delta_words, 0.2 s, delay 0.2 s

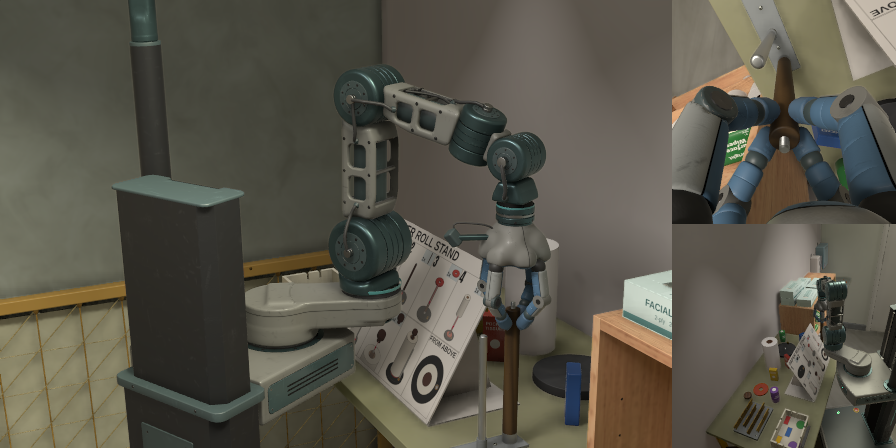R 267 580 1429, 0 100 0, 72 0 69, 18, tips 0 -18 157, 19 0 157, 0 19 157, -18 0 157. Base. Camera 808, -1 28 96, 100 3 0

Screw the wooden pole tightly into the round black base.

R right 3 up 26 away 6 ccw 2 close 16t500528482i460500469m500459469r540500469 B500500500
